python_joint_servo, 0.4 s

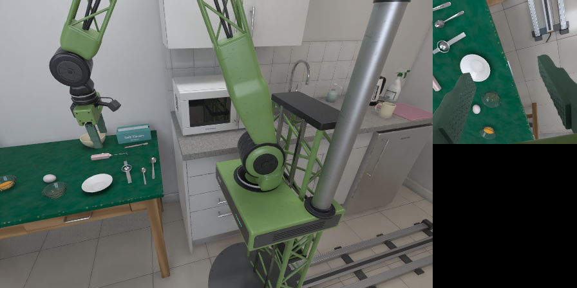R joints 12 16 130 -17 34 7, 574 -147 1172, -2 -17 -99, 6 98 -17, 71. Torso joints 738. Base. Camera 386 563 1519, -25 -83 -50, -96 28 1
arm.servo_j([0.203, 0.280, 2.274, -0.303, 0.591, 0.115])
arm.gripper.move(0.071)
torso.move(0.738)
base.move(0.000, 0.000, 0.000)

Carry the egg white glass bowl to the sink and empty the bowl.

arm.servo_j([0.223, 0.440, 2.188, -0.485, 0.519, 0.243])
arm.gripper.move(0.061)
